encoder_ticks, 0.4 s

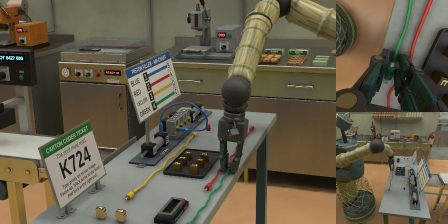R joints 116 3 65 111 103 60 2, 544 213 21, 8 2 -100, 99 14 9, 20. Torso joints 538. Camera -44 1609 617, 48 -84 -27, -87 -49 -3
3365,2081,2787,3312,3218,2733,2072,20,538

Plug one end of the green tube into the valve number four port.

3365,2082,2787,3312,3218,2733,2072,0,538
